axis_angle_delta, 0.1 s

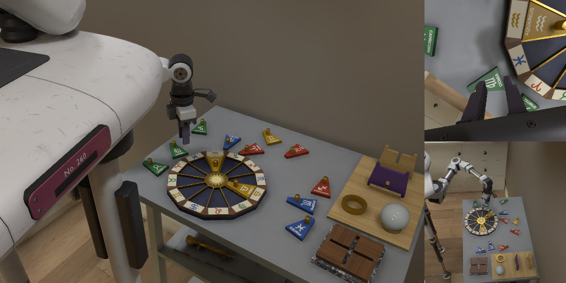R 639 -45 943, 0 0 -100, -76 -65 0, 27. Base. Camera -270 -455 1609, 78 27 -57, 34 -94 1

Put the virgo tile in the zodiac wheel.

position: 1.3 3.5 -0.9; rotation: 0.08 -0.03 1.00 6.0
